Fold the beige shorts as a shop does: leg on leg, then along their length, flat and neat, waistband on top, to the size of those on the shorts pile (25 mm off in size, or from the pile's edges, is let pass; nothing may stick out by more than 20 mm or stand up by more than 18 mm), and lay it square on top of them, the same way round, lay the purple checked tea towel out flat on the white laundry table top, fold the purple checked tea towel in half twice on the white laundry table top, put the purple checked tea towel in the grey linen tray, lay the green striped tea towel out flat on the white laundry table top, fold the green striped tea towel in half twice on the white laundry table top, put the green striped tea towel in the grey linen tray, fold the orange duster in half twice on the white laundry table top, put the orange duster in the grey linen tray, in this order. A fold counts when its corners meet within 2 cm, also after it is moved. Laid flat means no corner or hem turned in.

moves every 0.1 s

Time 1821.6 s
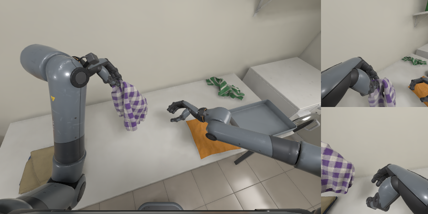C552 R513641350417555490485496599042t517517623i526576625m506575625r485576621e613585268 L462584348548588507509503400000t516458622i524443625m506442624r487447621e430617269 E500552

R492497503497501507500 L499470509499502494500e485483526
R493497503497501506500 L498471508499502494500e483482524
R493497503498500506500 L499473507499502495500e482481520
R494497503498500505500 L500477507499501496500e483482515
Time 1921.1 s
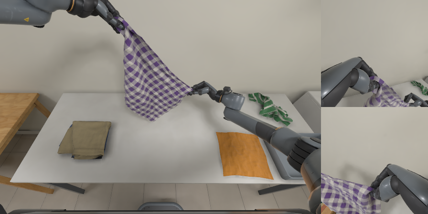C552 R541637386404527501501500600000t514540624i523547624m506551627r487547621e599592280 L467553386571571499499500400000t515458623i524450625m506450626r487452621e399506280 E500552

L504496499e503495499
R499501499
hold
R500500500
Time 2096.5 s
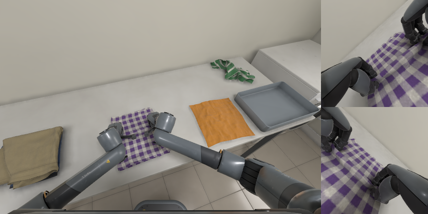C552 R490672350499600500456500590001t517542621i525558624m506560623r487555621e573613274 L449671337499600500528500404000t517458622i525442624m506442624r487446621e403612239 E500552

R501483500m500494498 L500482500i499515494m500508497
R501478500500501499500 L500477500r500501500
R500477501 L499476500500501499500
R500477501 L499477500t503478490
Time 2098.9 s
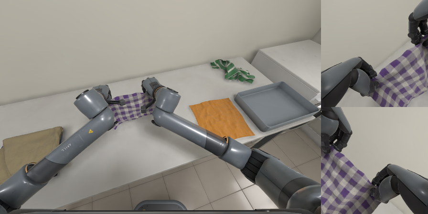C552 R483623371481589541462454581000t517543621i525559625m506560624r487554621e574609279 L442622357493597524526525407000t517458622i525442624m506442624r487447621e397606253 E500552

R494496521511500505500i499483493e491502501 L493496521506500502500
R494499520510500505500 L493498520506500501500
R495501519510500505500 L493499519506500501500
R495501518510500505500 L493501518505500502500
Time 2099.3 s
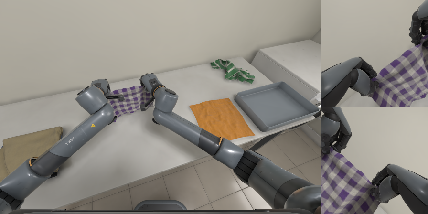C552 R481622380475580554466440572000t517543621i525559625m506560624r487554621e569611279 L439621366491594532525533409000t517458622i525442624m506442624r487447621e398605256 E500552

R495503518510501505500 L494502517505500502500
R496504518510501505500e477509492 L494504518506500501500
R496505518511500505500e475507493 L493505518506500501500
R496505517510500504500e469507489 L494505516505500502500
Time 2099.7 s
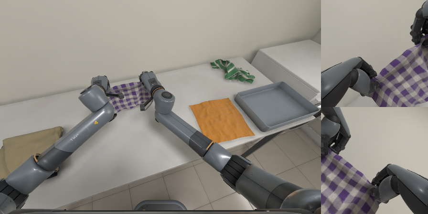C552 R478623388470569566471427562000t517543621i525559625m506560624r487554621e560614276 L436623375489591539524541412000t517458622i525442624m506442624r487447621e399606258 E500552

R496507511506500503500 L495505511504500501500
R496507507504500502500e491499503 L496505508503500501500
R498506507504500502500e516489520 L497504507503500501500
R501504509504500502500 L499503507503501500500
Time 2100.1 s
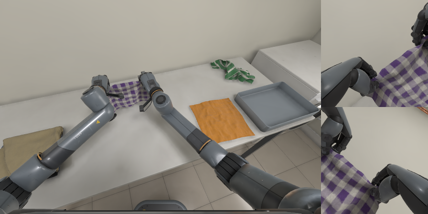C552 R476626392468563571473422557000t517543621i525559625m506560624r487554621e556613278 L435624379488589544524545414000t517458622i525442624m506442624r487447621e400606260 E500552

R502504507503500502500 L500503506
R501501503 L499502503501500500500
hold
hold
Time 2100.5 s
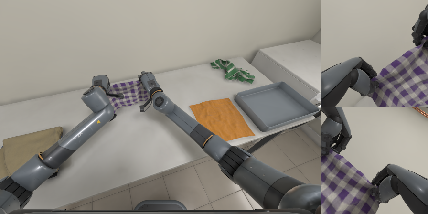C552 R476626394467561572474421555000t517543621i525559625m506560624r487554621e559611282 L435625380488589545523546415000t517458622i525442624m506442624r487447621e401606260 E500552

hold
hold
hold
R500500500
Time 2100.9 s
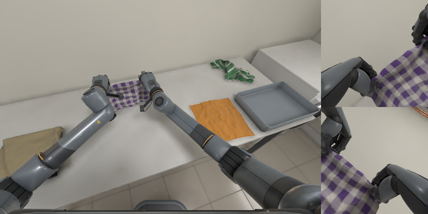C552 R476626393467561572474421555000t517543621i525559625m506560624r487554621e559611281 L434625380488589545523546415000t517458622i525442624m506442624r487447621e400606260 E500552

hold
hold
hold
hold
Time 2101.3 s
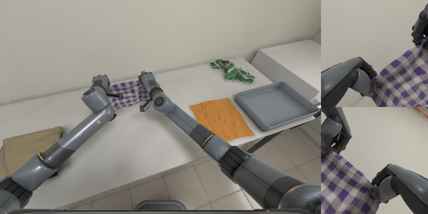C552 R476626394467561572474421555000t517543621i525559625m506560624r487554621e559611282 L434625380488589545523546415000t517458622i525442624m506442624r487447621e401606260 E500552

hold
hold
hold
hold
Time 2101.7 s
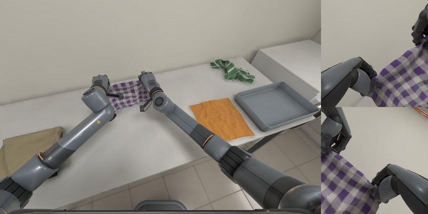C552 R476626394467561572474421555000t517543621i525559625m506560624r487554621e559610282 L434625380488589545523546415000t517458622i525442624m506442624r487447621e401606260 E500552

hold
hold
hold
hold
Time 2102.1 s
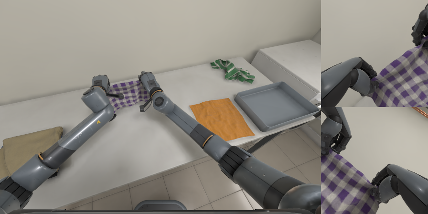C552 R476626394467561572474421555000t517543621i525559625m506560624r487554621e559610282 L434625380488589545523546415000t517458622i525442624m506442624r487447621e401606260 E500552

hold
hold
hold
hold
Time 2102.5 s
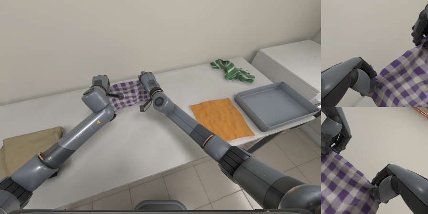C552 R476626394467561572474421555000t517543621i525559625m506560624r487554621e559611282 L434625380488589545523546415000t517458622i525442624m506442624r487447621e400606260 E500552

hold
hold
hold
hold
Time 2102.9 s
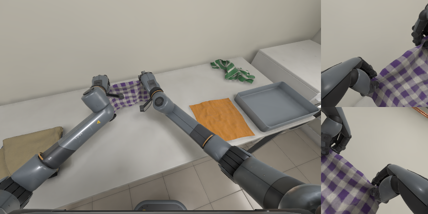C552 R476626394467561572474421555000t517543621i525559625m506560624r487554621e559610282 L434625380488589545523546415000t517458622i525442624m506442624r487447621e401606260 E500552

hold
R501501497 L501501496
R502503493 L502503493
R504505489 L503506489e497501493
R504507486501500501500 L505507486e497501490
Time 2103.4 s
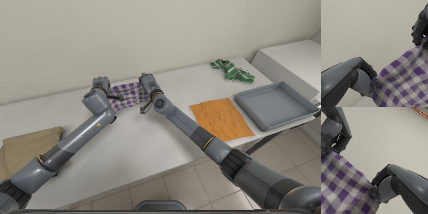C552 R477628391467561572474421555000t517543621i525559625m506560624r487554621e560612279 L435626377488589545523546415000t517458622i525442624m506442624r487447621e400606258 E500552

R504507486 L505507485
R504507485 L505507486500500501500
R505507485 L506508485
R505508485 L506508485t503478490
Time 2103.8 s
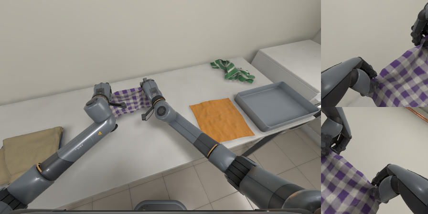C552 R479631384467560572475420555000t517543621i525559625m506560624r487554621e564615274 L437630371487588545523547415000t517458622i525442624m506442624r487447621e400608253 E500552

R504507485 L505508485
R504507485 L505507485
R505507485 L505507485i499516494
R505506485 L505507485
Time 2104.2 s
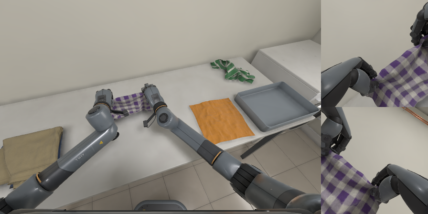C552 R481634378467560572475420555000t517543621i525559625m506560624r487554621e567617269 L440633364487588545523547415000t517458622i525442624m506442624r487447621e400609247 E500552

R505507485 L505506485
R505507485 L505507485r500501500e498500489
R505506485 L505507485m500509496
R505507485 L505506485t503477489
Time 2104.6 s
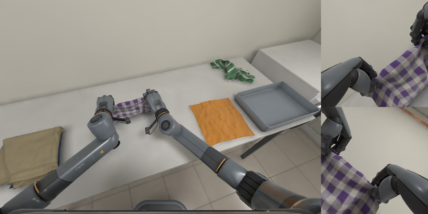C552 R483637372467560573475420555000t517543621i525559625m506560624r487554621e570618264 L441636358487588545523547415000t517458622i524442624m506442624r487447621e400610242 E500552

R505507485 L505507485
R505508485e507502490 L505507485
R504507486e507501490 L505508486
R504508487e507501491 L505509487
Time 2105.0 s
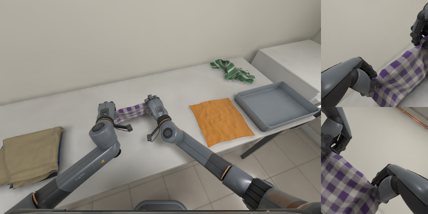C552 R485640365467560572475420555000t517543621i525559625m506560624r487554621e574619260 L444639351487588545523547415000t517458622i524442624m506442624r487448621e400610237 E500552

R504509487e507501492 L504509487
R504510487499499500500e506501491 L504509487
R504510488e506500492 L505511487
R504511488499500500500e506500493 L505511488
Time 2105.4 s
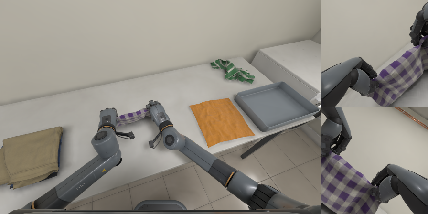C552 R486644360466561572474421555000t517543621i525559625m506560624r487554621e577619256 L446643346487588545523547415000t517458622i524442624m506442624r487448621e401611232 E500552

R504511488e505500494 L504511488
R504511489499500499500e505500494 L504512488
R504512489498500499500e505500494 L504513488
R504513488 L504512488
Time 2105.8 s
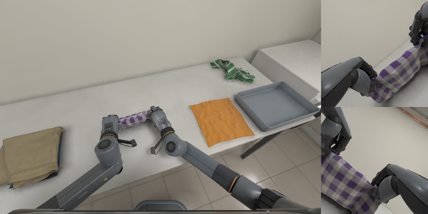C552 R488649354467562571474422556000t517543621i525559625m506560624r487554621e579619253 L447648341487589545523546415000t517458622i524442624m506442624r487448621e402611228 E500552

R504512488 L504511488
R505512488499500499500 L504512488
R504512488 L504512488
R503511488498500499500 L504512488
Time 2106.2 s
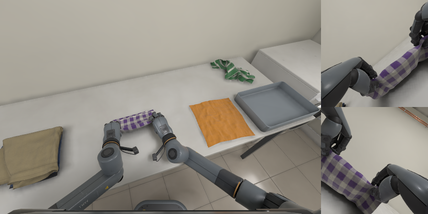C552 R490655348467564570473423558000t517543621i525559625m506560624r487554621e581619251 L449654335487589545523546415000t517458622i524442624m506442624r487448621e403611224 E500552

R504511488 L504511488
R504510488498500499500 L504510488
R504511488497500499500 L504511487
R504511488497500499500 L504511488
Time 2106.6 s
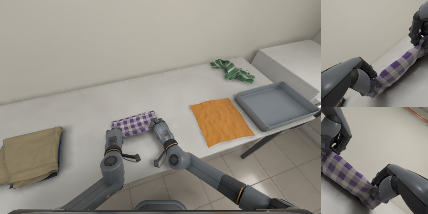C552 R492660343468567567472425560000t517543621i525559625m506560624r487554621e583619247 L451659329487589545523546415000t517458622i524442624m506442624r487448621e404611221 E500552

R504510488498500499500 L504511488e499498496
R504510488498500499500 L504511488
R504509489498500499500 L504510489500501500500
R503508491498500499500 L503508490
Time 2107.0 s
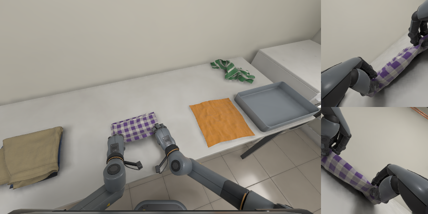C552 R494665338469569565471428563000t517543621i525559625m506560624r487554621e584619244 L453664324488589545523547415000t517458622i524442624m506442624r487448621e404610219 E500552

R502507493 L502506492
R502505495499500499500 L502504495
L501502498
R500500499 L500501499
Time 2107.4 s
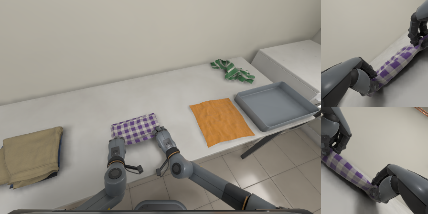C552 R494667335470571564470429564000t517543621i525559625m506560624r487554621e585618242 L453666322488589545523547414000t517458622i524442624m506442624r487448621e404610218 E500552

hold
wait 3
L500499500
hold
L500499500
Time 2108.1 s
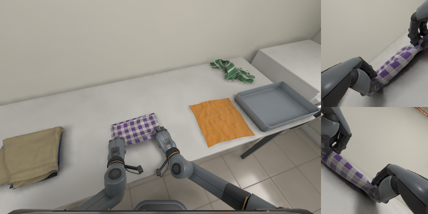C552 R494667335470571564470429564000t517543621i525559625m506560624r487554621e585619242 L453666322488589545523546414000t517458622i524442624m506442624r487448621e404610217 E500552

hold
hold
hold
R499497503498500499500 L500497502
R498494506496500498500 L499494505
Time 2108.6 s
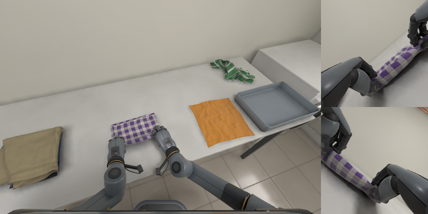C552 R494666336471572563469431565000t517543621i525559625m506560624r487554621e584619242 L453665322488589545523546414000t517458622i524442624m506442624r487448621e404610217 E500552

R497490509493500497500 L497491508
R496487510491500496500 L497488510501500500500
R496485510492500496500 L497487510
R497484510494500497500 L497487509
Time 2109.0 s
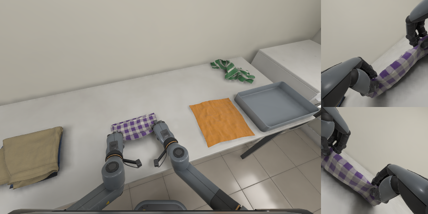C552 R493660341474581553466441573000t517543621i525559625m506560624r487554621e573623233 L452660327488588545523547415000t517458622i524442624m506442624r487448621e404610219 E500552

R497484510493501496500 L497487509
R497486510491501495500 L498486510
R497486510491500495500 L498484510499499500500
R497483510491500496500 L497482510496499499500e496500508
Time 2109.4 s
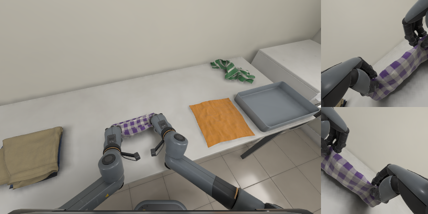C552 R491654344480588543463453580000t517543621i525559625m506560624r487554621e577621244 L451653330488589544524546414000t517458622i524442624m506442624r487448621e403610220 E500552

R496480509492500496500 L496481509494500499500
R496479509493500496500 L496479510493500498500
R497478510493500496500 L496478510493500498500
R497478510492500497500 L497478510493500498500
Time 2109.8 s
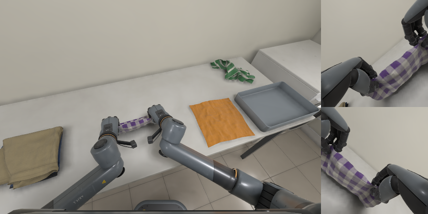C552 R490645348485593532461464585000t517543621i525559625m506560624r487554621e580618258 L449644335491593535524536410000t517458622i524442624m506442624r487448621e402610226 E500552

R497477509493500497500 L497477509492500498500
R497477507493500497500 L498477507492500498500e497500519
R497478506493500497500 L499479505493499498500e497500519
R498479504493500497500 L499480504493499498500
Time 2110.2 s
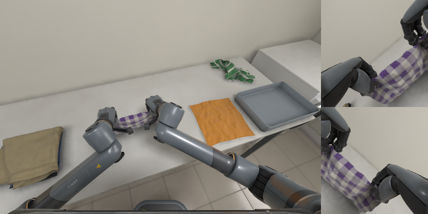C552 R489636351489597522459476588000t517543621i525559625m506560624r487554621e578614268 L449635337494597523526524406000t517458622i525442625m506442624r487448621e401610233 E500552

R500481500493500496500 L500481500493500498500
R502482494493500496500 L502482495493500499500
R503484490494500497500 L504484490493500499500
R504486487495500498500 L504486487494500498500
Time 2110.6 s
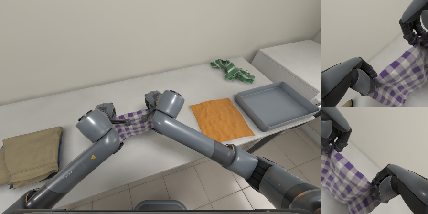C552 R490628348494599512458486590000t517543621i525559625m506560624r487554621e577612274 L450628334496599513526514404000t517458622i525442625m506442624r487448621e402611238 E500552

R504490488496500498500 L504490488496500499500
R503493491497500498500 L503493491496500499500
R502496495498500499500 L502496495
hold
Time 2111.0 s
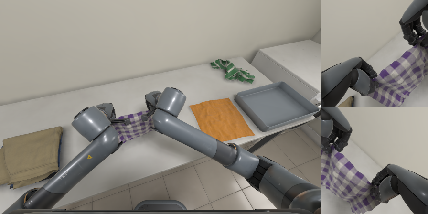C552 R491626344496600508458491590000t517543621i525559625m506560624r487554621e577611275 L451625331498600509526509404000t517458622i524442625m506442624r487448621e402612239 E500552

hold
hold
hold
hold
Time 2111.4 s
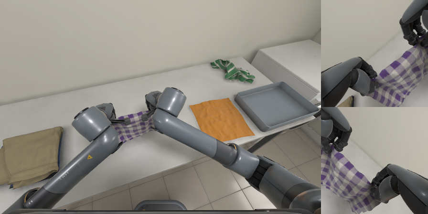C552 R491626344496600508458491590000t517543621i525559625m506560624r487554621e577611275 L451625331498600509526509404000t517458622i524442625m506442624r487448621e402612239 E500552

hold
hold
hold
hold
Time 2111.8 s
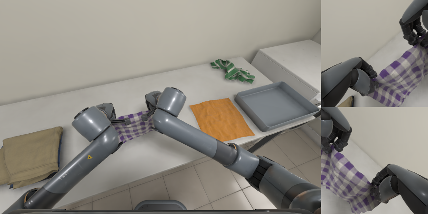C552 R491626344496600508458491590000t517543621i525559625m506560624r487554621e577611275 L451625331498600509526509404000t517458622i524442625m506442624r487448621e402612239 E500552

R500500499
hold
hold
hold
hold
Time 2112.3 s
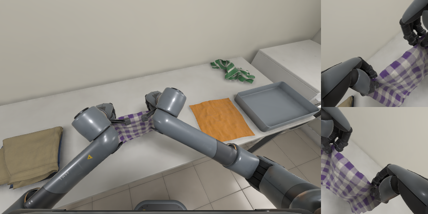C552 R491626344496600508458491590000t517543621i525559625m506560624r487554621e577611274 L451625331498600509526509404000t517458622i524442625m506442624r487448621e402612239 E500552

hold
hold
hold
hold
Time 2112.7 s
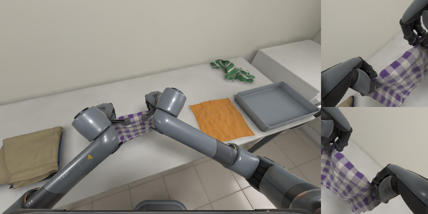C552 R491626344496600508458491590000t517543621i525559625m506560624r487554621e577611274 L451625331498600509526509404000t517458622i524442625m506442624r487448621e402612239 E500552

hold
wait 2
R500502501499500500500 L500502501499500500500
R499505502498500499500 L499505502
R498508504 L498508504498500499500
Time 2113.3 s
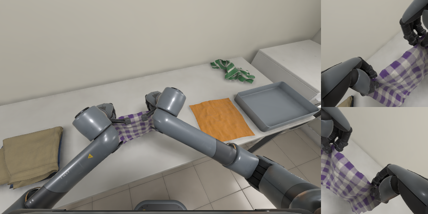C552 R491627345497600507458492590000t517543621i525559625m506560624r487554621e576611275 L451626331497600508526508404000t517458622i524442625m506442624r487448621e402612239 E500552

R498510505498501499500 L498510505497500499500
R497509506 L498509507
R497507507499500499500 L497507508
R498506509 L497506509
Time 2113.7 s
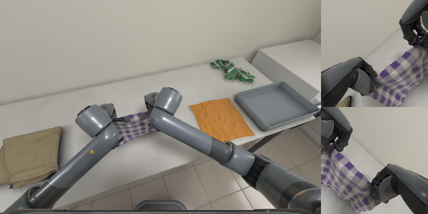C552 R490631347498600505458495591000t517543621i525559625m506560624r487554621e574611276 L450630334498600505526505404000t517458622i525442625m506442624r487448621e403612240 E500552

R497505510 L497505510
R496504512 L496504511500500500500
R496503512 L496503512e498498509
R496502512499500500500 L496503512499500500500
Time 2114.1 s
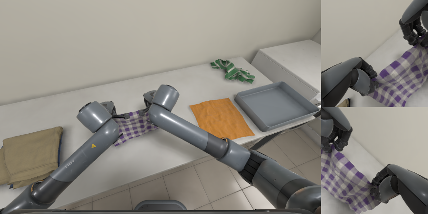C552 R489633352498600505458495591000t517543621i525559625m506560624r487554621e572610279 L448632339498600505526505404000t517458622i524442625m506442624r487448621e403612243 E500552

R496502512 L496502512499500499500
R496501512499500500500 L496501511498500499500
R497501511498500499500 L496500511498500500500
R497500510498500499500 L497500511498500499500
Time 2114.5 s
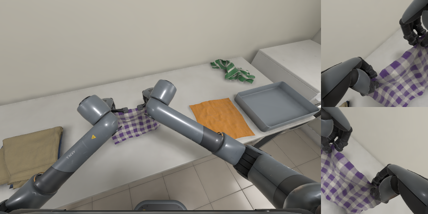C552 R487633357499600502458498591000t517543621i525559625m506560624r487554621e569608283 L447632344499600502526502403000t517458622i524442625m506442624r487448621e403611248 E500552

R497500509498500499500 L497501509498500499500
R497500507 L498500507
R498499505 L498500504
L499499502
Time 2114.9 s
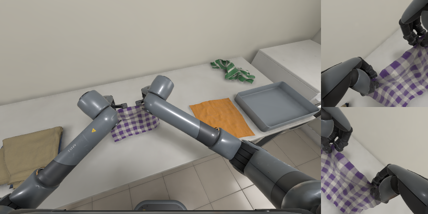C552 R486634360500600500458500591000t517543621i525558625m506560624r487554621e567607285 L446633347500600500526500403000t517458622i524442625m506442624r487448621e404611250 E500552

R501499500500500500500 L500499501500500500500
hold
R500500500
hold
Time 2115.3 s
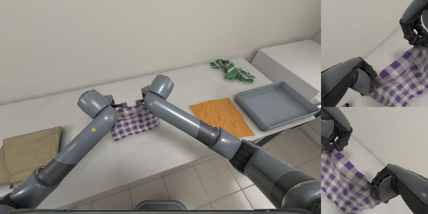C552 R486634361500600500458500591000t517543621i525558625m506560624r487554621e566607285 L445633348500600500526500403000t517458622i524442625m506442624r487448621e404611251 E500552

hold
hold
hold
hold
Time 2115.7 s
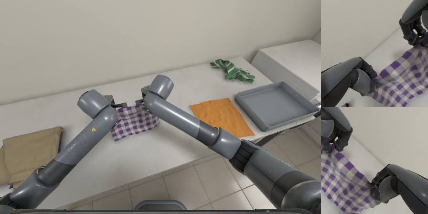C552 R486634361500600500458500591000t517543621i525558625m506560624r487554621e566607285 L446633348500600500526500403000t517458622i524442625m506442624r487448621e404611251 E500552

hold
hold
hold
hold
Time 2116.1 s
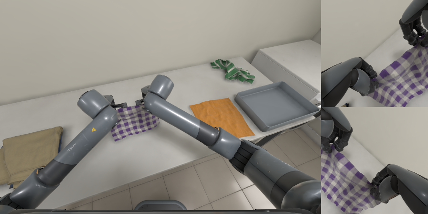C552 R486634361500600500458500591000t517543621i525558625m506560624r487554621e566607285 L446633348500600500526500403000t517458622i524442625m506442624r487448621e404611251 E500552

hold
R500501502 L499501501
R499503503 L498503502499500500500
R499505502499500500500 L499505502
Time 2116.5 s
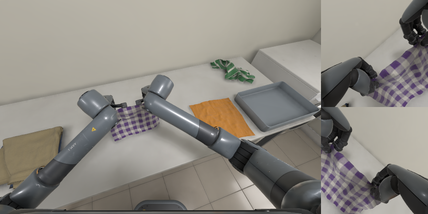C552 R486634361500600500458500591000t517543621i525559625m506560624r487554621e566607286 L445633348500600500526500403000t517458622i524442625m506442624r487448621e404611251 E500552

R500506500499500499500 L500506500499500500500
R501506497498500499500 L501506496498500499500
R502506493498500499500 L503506493497500499500
R503506491498500499500 L503505491
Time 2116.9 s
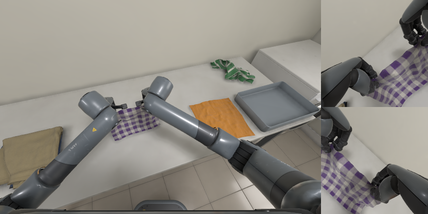C552 R486637360501600497458503591000t517543621i525558625m506560624r487554621e566607285 L446636347501600497526497403000t517458622i524442625m506442624r487448621e404612250 E500552

R503505491498500499500 L503505491498500500500
R503504492498500499500 L503504492498500499500
R503505492498500499500 L503504492498500499500
R503505493 L502505492
